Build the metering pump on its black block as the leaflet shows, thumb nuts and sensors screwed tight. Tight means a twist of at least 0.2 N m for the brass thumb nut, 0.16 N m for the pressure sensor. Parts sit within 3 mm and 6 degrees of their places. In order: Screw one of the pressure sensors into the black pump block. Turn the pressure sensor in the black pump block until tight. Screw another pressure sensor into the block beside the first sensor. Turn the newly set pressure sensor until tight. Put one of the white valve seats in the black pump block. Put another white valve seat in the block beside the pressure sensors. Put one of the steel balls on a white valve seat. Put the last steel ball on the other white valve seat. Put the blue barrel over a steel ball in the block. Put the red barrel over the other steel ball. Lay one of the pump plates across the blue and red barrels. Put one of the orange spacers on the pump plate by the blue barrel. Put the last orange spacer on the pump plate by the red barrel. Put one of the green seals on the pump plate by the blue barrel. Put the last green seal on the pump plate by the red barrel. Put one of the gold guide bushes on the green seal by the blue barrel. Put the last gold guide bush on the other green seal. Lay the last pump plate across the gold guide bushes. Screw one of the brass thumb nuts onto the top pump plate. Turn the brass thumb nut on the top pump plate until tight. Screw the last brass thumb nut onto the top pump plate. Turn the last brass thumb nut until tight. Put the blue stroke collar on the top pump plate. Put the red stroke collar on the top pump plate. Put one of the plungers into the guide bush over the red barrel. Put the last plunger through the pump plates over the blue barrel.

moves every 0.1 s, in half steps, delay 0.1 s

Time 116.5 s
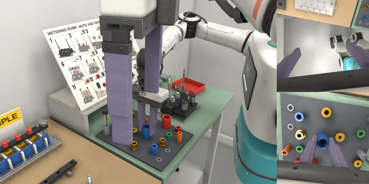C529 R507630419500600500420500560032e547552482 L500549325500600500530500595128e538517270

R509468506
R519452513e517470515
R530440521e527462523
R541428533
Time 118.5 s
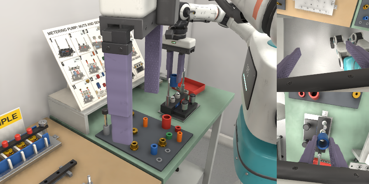C529 R535607467500600500420500560032e595550513 L500549325500600500530500595128e538517270

R500526500
R502514500
hold
hold
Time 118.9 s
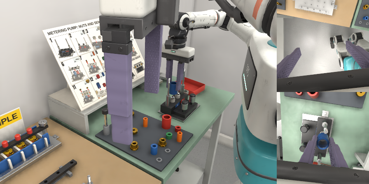C529 R536612468500600500420500560032e595551513 L500549325500600500530500595128e538517270

hold
R500506500
R500512500
R500516500
R500516500
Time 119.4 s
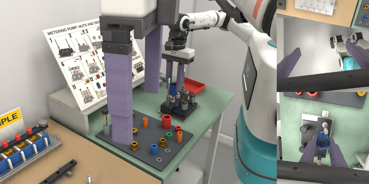C529 R535614468500600500420500560032e595552513 L500549325500600500530500595128e538517270

R500516500
R500516500
R500516500
R500516500
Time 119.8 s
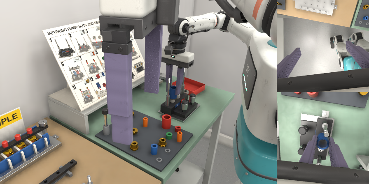C529 R535618468500600500420500560032e595553513 L500549325500600500530500595128e538517270

R500516500
R500516500
R500514500
R500510500
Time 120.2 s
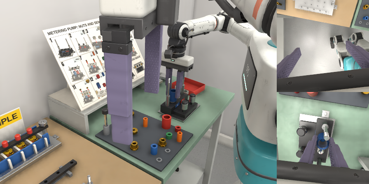C529 R535621468500600500420500560032e595555513 L500549325500600500530500595128e538517270

hold
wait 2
R500502500500498500514
hold
R500502500500500500500
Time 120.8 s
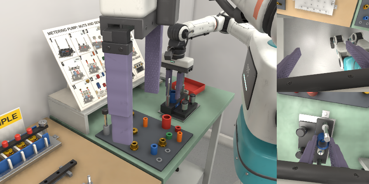C529 R535622468500600500420500559032e595555513 L500549325500600500530500595128e538517270

hold
hold
hold
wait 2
R500484500
